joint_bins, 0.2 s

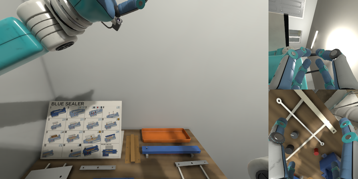R joints -16 1 -15 122 -3 -107 -81, 243 -233 121, 0 -1 -100, 0 100 -1, 126, tips 0 -73 123, 72 0 123, 0 72 123, -72 0 123. L joints 49 36 -40 116 -26 33 -18, 325 -23 632, -28 -90 34, 83 -6 55, 19, tips 0 16 123, 16 0 123, 0 -16 123, -16 0 123. Torso joints 648. Base. Head 0 20. Camera 169 0 504, 94 0 -34, 0 -100 0

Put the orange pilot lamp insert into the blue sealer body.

128 128 128 127 128 129 128 255 128 128 128 128 128 128 128 128 128 128 128 128 95 129 129 132 147 96 100 39 128 128 128 128 128 128 128 128 128 128 128 128 129 128 128 128 128 128
